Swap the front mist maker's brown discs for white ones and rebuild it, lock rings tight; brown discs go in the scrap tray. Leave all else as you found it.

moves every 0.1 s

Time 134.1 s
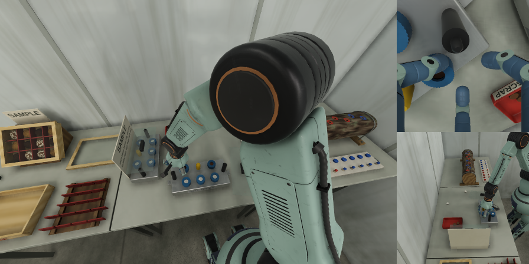C550 R476655326490598515448482584044t500474645i527516646m472515646e521523281

R529502507t500490503
R521503518t500493502
R509503522
R499501524t500501500
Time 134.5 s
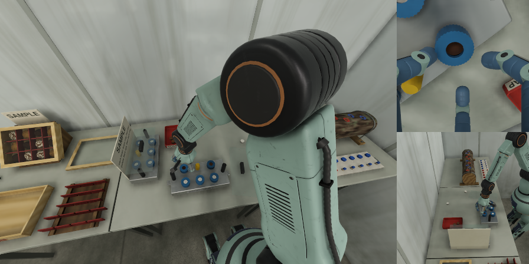C550 R484656330491599514448483584053t500460648i527516646m472516646e523523282

R490499521t500505499
R481500516t500509499
R474500507t500511498
R470500495t500514498
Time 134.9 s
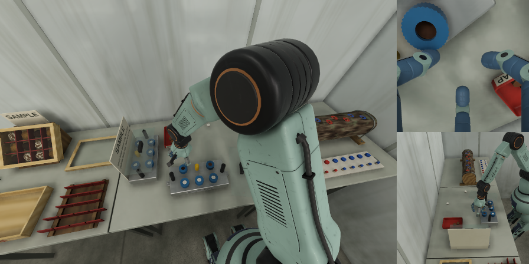C550 R477656337491599514445483582048t500467647i527516646m472516646e519527285

R471498481t500510498
R487494475
R503494477t500499500
R512497480t500497500
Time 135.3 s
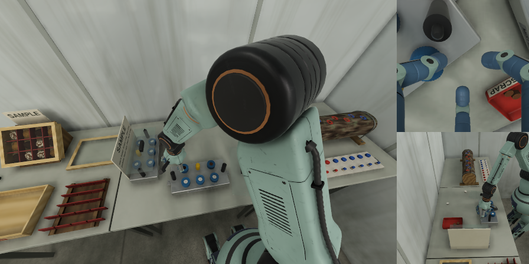C550 R474654327491598515447483583045t500471646i527516646m472516646e519524281

R518501486498504500500t500496501m500500501
R523504494496511498500
R521507499493518497500i501500500
R511512499490525496500t500497501
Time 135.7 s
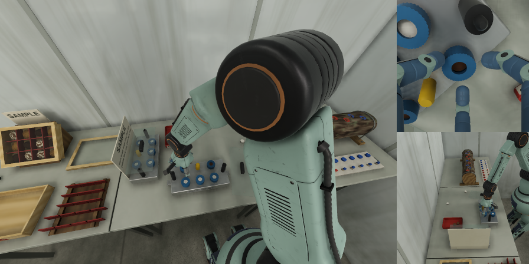C550 R483656324496600508465491593047t500468647i527516646m472516647e521523281

R502512500490526496500t500499500
R499508500493522498500
R500503500497513499500t500506500i497498501m505497500
R501500500499503500500
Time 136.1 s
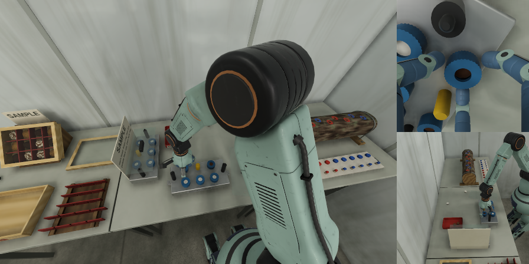C550 R483659324500600500491500600044t500470647i527516647m474515647e519527285

R500500500500485500500m505497500
R499500500500463500500i499499499m502499499
R499498500500449501500t500507497i492495496m509495496
R500496501500443501500t500513495i484491493m517491492
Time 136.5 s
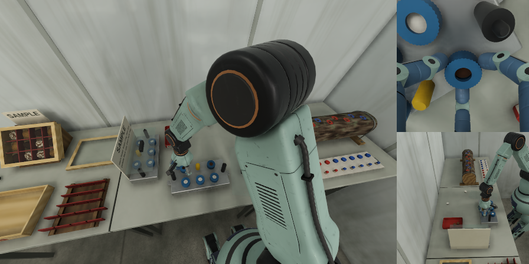C550 R483658324500600500438500578038t500473647i524514646m477513646e519527285

R500492501500456500500t500516493i482490492m519489491
R500486500500480500500t500516493i481489491m520489490
R500482499t500516493i481488491m520488490
R500480499t500513495i484490493m517490492
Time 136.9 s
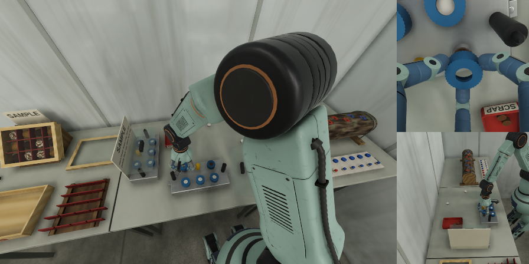C550 R483652324500600500418500557036t500475646i523514646m478513646e521524282

R500484500t500511496i486491495m514492494
hold
R500499500i486491494
hold
Rt500511496i487492494m513492494
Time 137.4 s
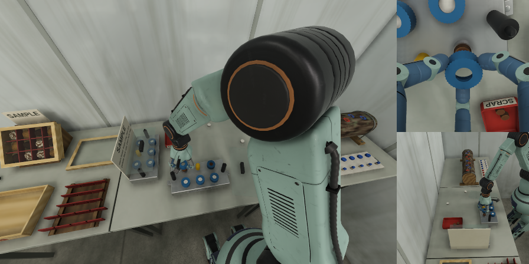C550 R483649324500600500418500557036t500474646i523514646m478513646e523522280

R502503507
R505508521t500510497i488492495m512493495
R509513536t500510496
R513517549i488493495
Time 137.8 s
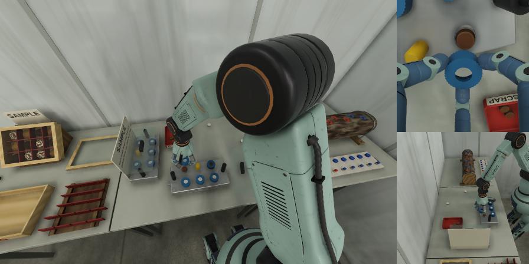C550 R485652333500600500418500558036t500474646i523513646m478512646e522526286

R515522554
R515526552t500512496i486492494m514492494
R512529542t500513495i484490493m516491493
R507530527t500514494i483489492m517490492
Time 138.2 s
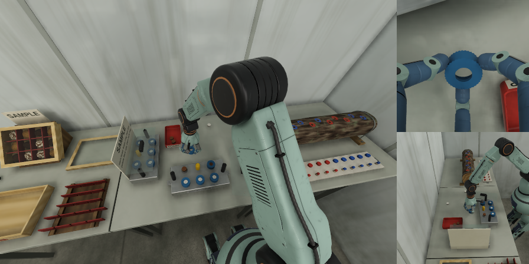C550 R491661352500600499418500558036t500474646i523514646m478512646e521538301

R503526513
R501519504i484490492
R500512501t500511496i486491494m514492494
R500505500t500509497i489493495m512493495
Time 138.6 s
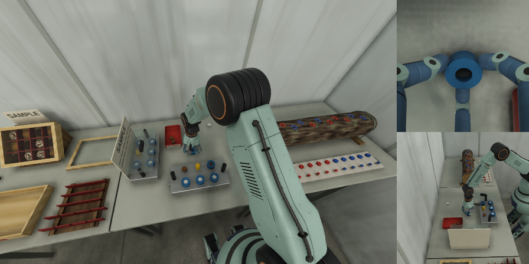C550 R492672358500600500418500558036t500474646i523514646m478512646e520544306

hold
Rt500512496i486491494m514492494
Rt500511496i487492495
Rt500506498i493496498m507496498
Rt500499500i500500501m500500501
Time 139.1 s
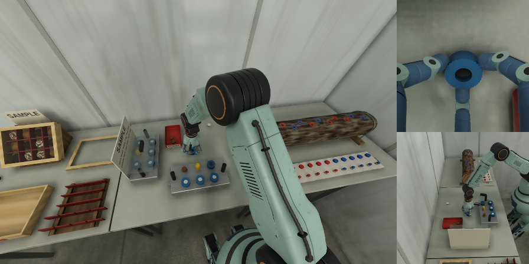C550 R492672358500600500418500558036t500474646i523514646m478512646e520544306

Rt500498500i502501500m498501500
Rt500496500i504502500m497502500
Rm497502499
hold
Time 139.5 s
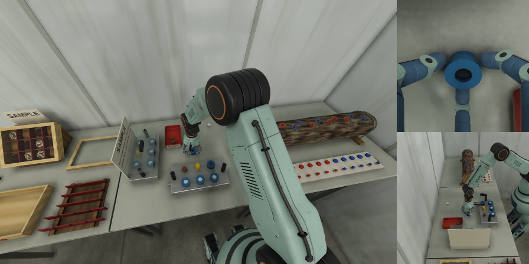C550 R492672358500600500418500558044t500470646i527516646m474514646e519544306

Rt500498500i501500500m498501500
Rm498501500
R500494500
R500484500t500499500m499501500
R499473495500502500500
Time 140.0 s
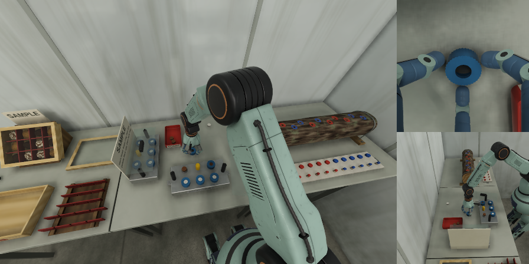C550 R492669358500600500418500558047t500468646i527516646m472515646e520543305

R496464487500505500500
R493464474500508500500t500505500i497498500m504498500
R489471459499510500500
R486480449499511500500i497498500
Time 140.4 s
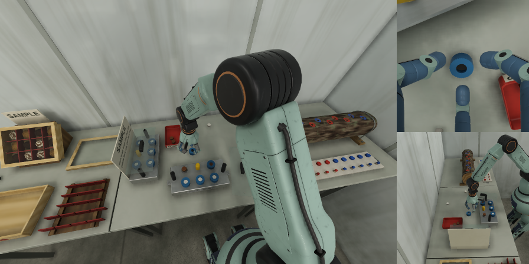C550 R489654346500600500425499566042t500471647i526514646m474515646e522531293

R486487447500511499500t500504500i496498500m504498500
R487491452500509499500
R490495464499506500500t500505498i495497498m506497498
R494497478t500501500i498499500m501499500
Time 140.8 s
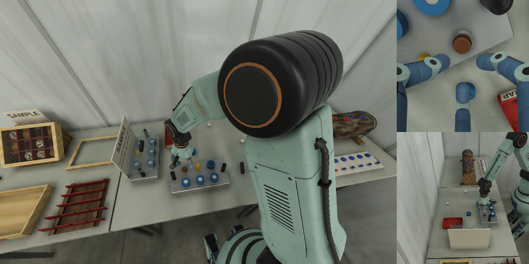C550 R484650326500600501435499576034t500476646i522512646m478512646e523523282

R498499492499501500500t500506498i493496497m508496497
Rt500498501i502501501m498501501
Rt500505499i494497498m506496498
Rt500497501i503502502m496502502
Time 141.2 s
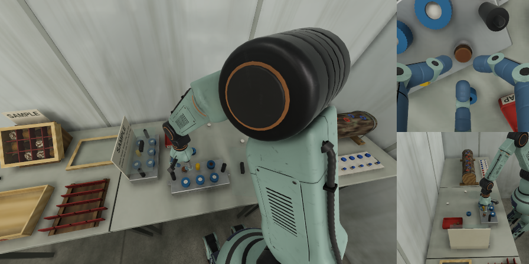C550 R483650324500600500435500576028t500478646i519511645m481511645e523523281

R500507500t500498501
R499519500
R499524500
R500522500
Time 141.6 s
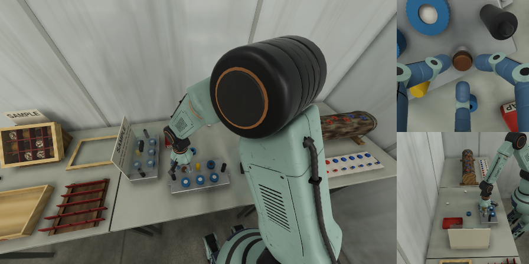C550 R483656324500600500435500576032t500476647i521512646m479512647e520526284

R501515500
R501507500
R500502500
hold
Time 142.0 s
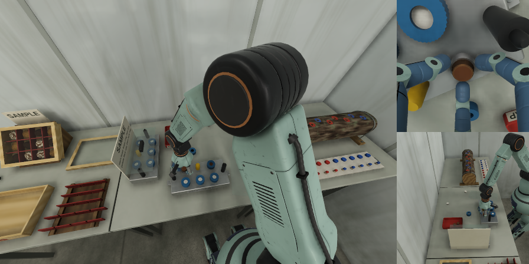C550 R483660324500600500435500576032t500476647i521512646m479512647e518528286

Rt500505500i496498500m504498500
hold
Rt500505500i496498500m505498500
Ri496498500m505497500
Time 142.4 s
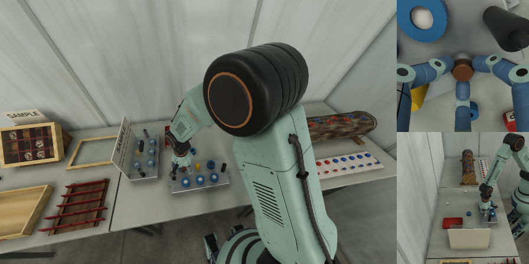C550 R483660324500600500435500576024t500480647i517510647m482510647e518528286

Rt500500499i496497500m505497500
Rt500503498i497498498m503498498
Rt500507497i494496496m507496496
Rt500506498m506497496
R500500500i494497497m506496496
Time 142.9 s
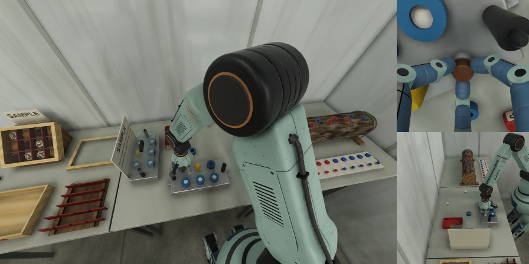C550 R483660324500600500435500576020t500482646i516509645m484509646e518528286

R500495500t500505498i493496497m507496496
R500489500t500506498i492495497m508495497
R500481500m508496497
R500475500
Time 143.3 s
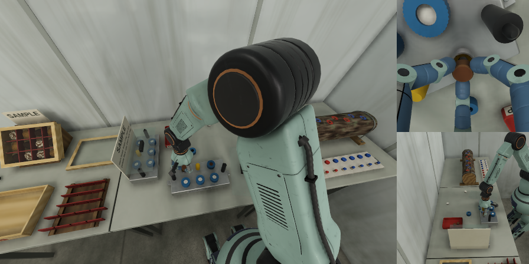C550 R483655324500600500435500576019t500482646i515509646m485509646e520525283

R500476500
R500481500
R499490500
hold
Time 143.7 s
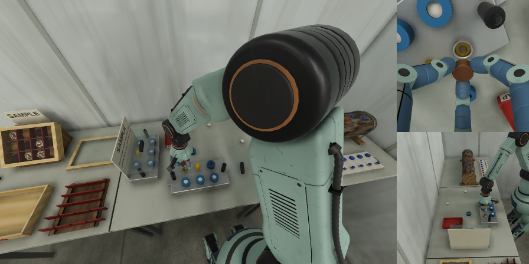C550 R483647324500600500435500576019t500482646i515509646m485509646e524522280

R500500500
hold
R499500502
R495502514500501500500
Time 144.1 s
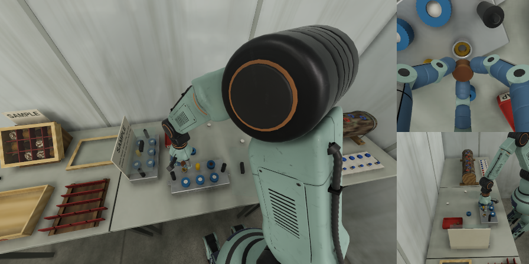C550 R482647325500600500435500576019t500482646i515509646m485509646e523522280

R491504529500502500500
R486507544500504500500
R482508554500505500500t500507497i492496496
R481508557500506500500
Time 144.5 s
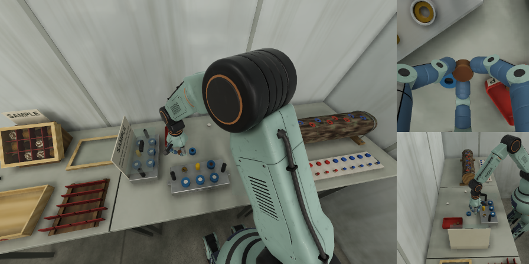C550 R476650345501600499440501580019t500483646i515509646m485509646e518531290

R481508559501506501500
R482508558501506501500
R481508558501506500500
R481509559501506500500
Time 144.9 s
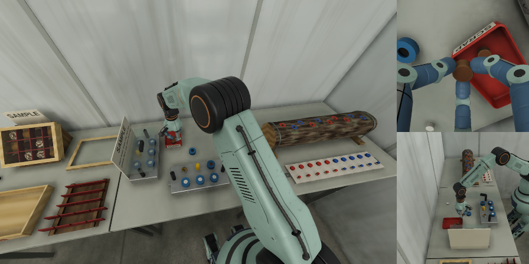C550 R468654371501600499448501586019t500483646i515509646m485509646e511548305

R482508555501505501500
R485506545501504501500
R490505532
R495502516501501500500
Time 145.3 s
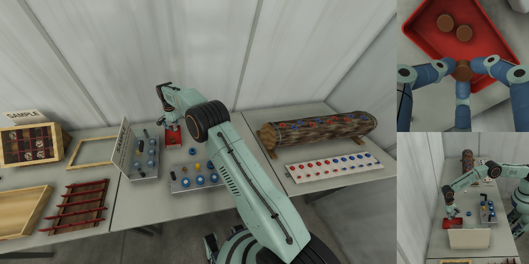C550 R463656388500600499452501588019t500483646i515509646m485509646e507571315

hold
R499500500
hold
R500502500
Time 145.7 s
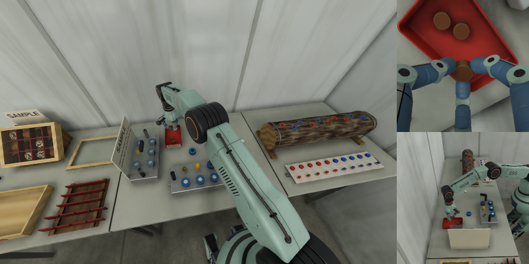C550 R463656388500600500453500588019t500483646i515509646m485509646e506573316

R499511500
R499522500
R499526499
R500523500
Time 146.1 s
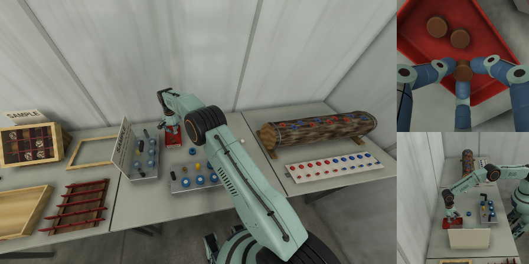C550 R462665388500600500453500588019t500483646i515509646m485509646e505577317

R500520500
R500517500
R500510500
R500504500t500505498i494497498m506498498
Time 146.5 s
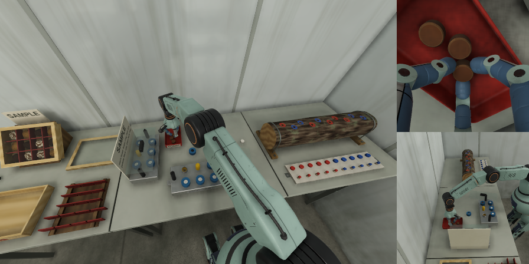C550 R462671388500600500453500588019t500483646i515509646m485509646e505581318

Rt500502499i498499499m502499499
Rt500499500i501501500m499500500
Rt500497500i503501500m497501500
Rt500496500i503501500m497501500
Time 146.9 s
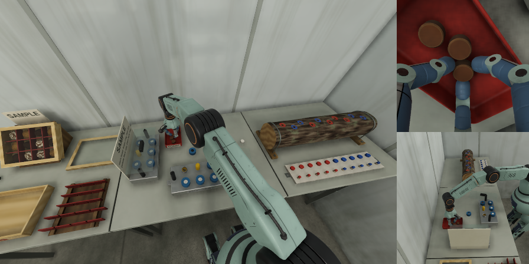C550 R462671388500600500453500588024t500481646i517510646m483510646e505581318

Ri502501500
Rm498501500
Rt500498500i501501500
R500498500i501501500m499501500
R500489500m499501500
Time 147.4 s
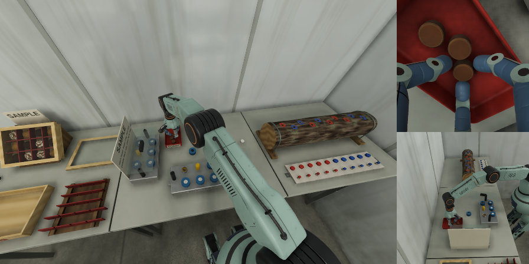C550 R462671388500600500453500588029t500477646i519511646m480511646e505581318

R501481500i501500500
R507479503
R517483507t500497500i503502500m497502500
R531489514i503502500
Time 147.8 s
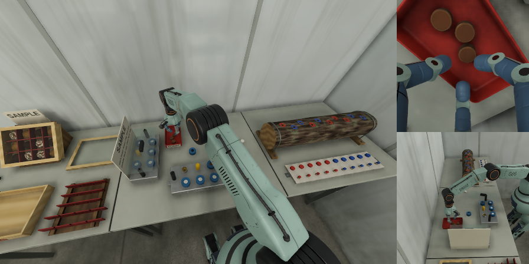C550 R466663390500600500453500588031t500477646i520512646m480512646e507575317

R545494520
R552498523
R554500524
R554501524
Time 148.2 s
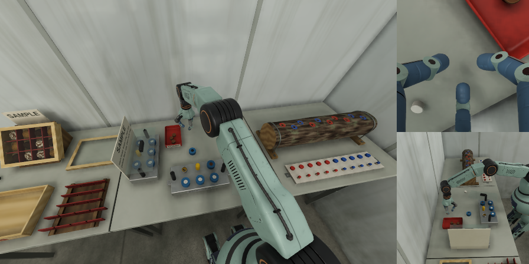C550 R487661399500600500453500588036t500474646i523513646m477513646e518573322

R554501524
R552501523
R551501522
R540501517
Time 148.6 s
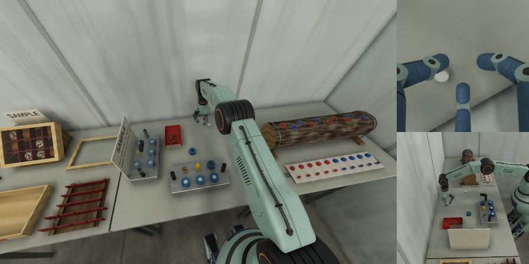C550 R508662408500600500453500588037t500474646i523513646m477513646e530578327

R528500512
R514500506
hold
hold
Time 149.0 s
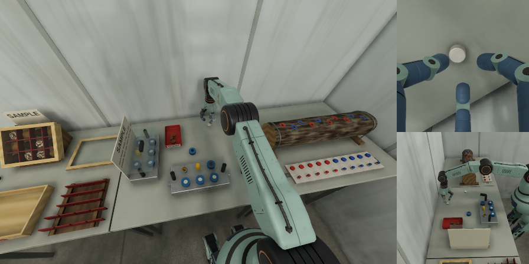C550 R518662412500600500453500588037t500474646i523513646m477513646e533582329

hold
hold
R503513498t500501500i498499499m502498499
R506525495t500504499i494496498m507496498
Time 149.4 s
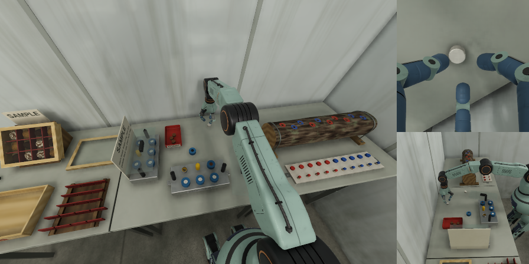C550 R519664412500600500453500588036t500474646i523513646m477513646e534582329

R505526496t500501500i499499500m502499500
R502518499t500503499i495497498m505497498
R500511500t500500501i500500501m500500501
Rt500503499i496497498m504498498
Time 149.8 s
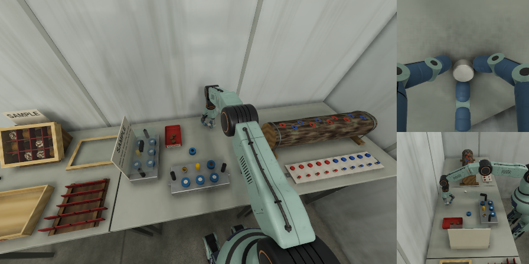C550 R520672411500600500453501588027t500477645i518511645m482510645e534584329

R500501500t500498501i503502502m497502502
Rt500503501i498499501m502499501
hold
Rt500504501
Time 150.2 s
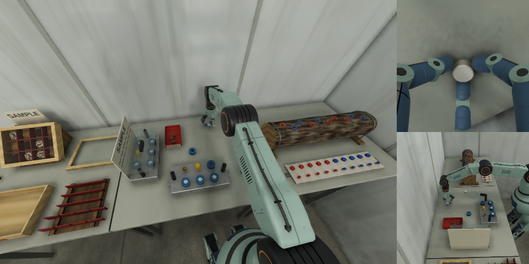C550 R520672411500600500453500588024t500479647i517510646m483510646e534584329

Rt500505500i496498500m504498500
Rt500505500i496498500m504498500
Rt500501500i499500500m501499500
Rt500504497i495497497m505497497
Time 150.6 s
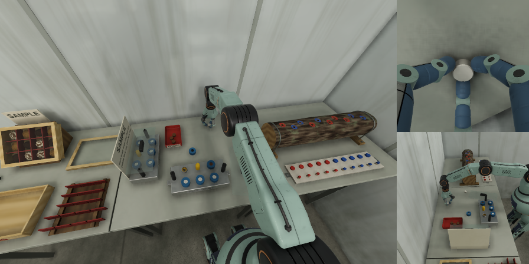C550 R520672411500600500453500588021t500481647i516510647m484509647e534584329

Rt500507496i491495495m509495495
R500500500t500508496i491494495
R500491500t500507497i492495496
R500483500
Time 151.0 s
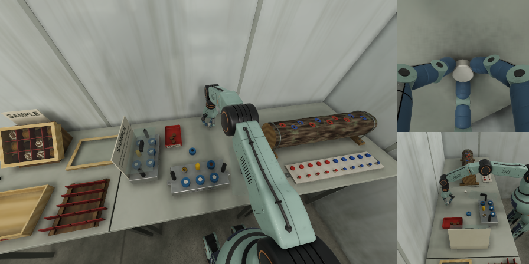C550 R520671411500600500453500588019t500482646i515509646m485509646e534583329

R500479500
R500481500
R500488500
hold
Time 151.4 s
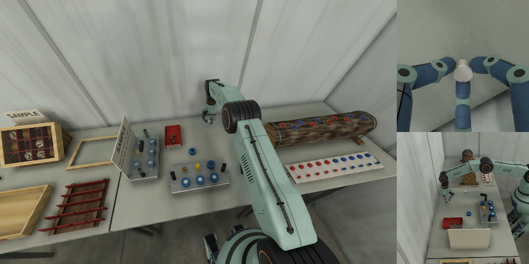C550 R520664411500600500453500588019t500482646i515509646m485509646e534579328

hold
R493497486
R486494469500499500500
R480490453500497500500
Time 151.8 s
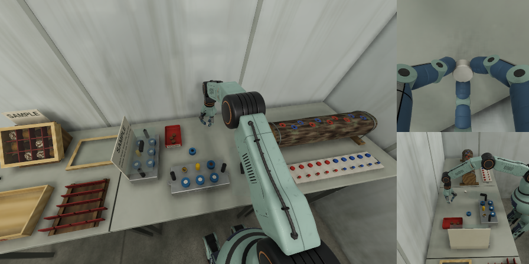C550 R516662402500600500452500587019t500482646i515509646m485509646e533569325

R478489443500496500500
R476489440500496500500
R475489439499496500500
R475489439499495500500
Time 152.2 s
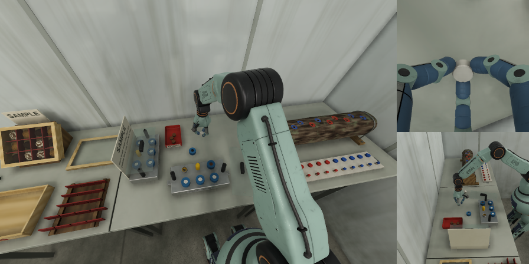C550 R505657376500600501446499584019t500482646i515509646m485509646e528546311

R475489439499495500500
R475489440498495500500
R475489440498495500500
R475490440499496500500
